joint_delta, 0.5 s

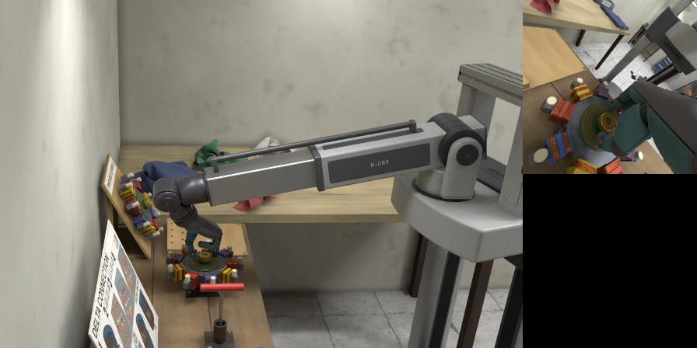R joints 16 78 247 -11 -113 162, 622 -216 95, 0 0 -100, -100 -2 0, 19, tips 13 21 121, 15 77 123, 7 33 74, -8 29 69, -17 31 60. Torso joints 715. Base. Camera 1130 1183 986, -39 -83 -40, -91 40 7

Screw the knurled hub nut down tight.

R500500500500500500502t501499501i500499500m499503511r500502507l500501507 B500500500
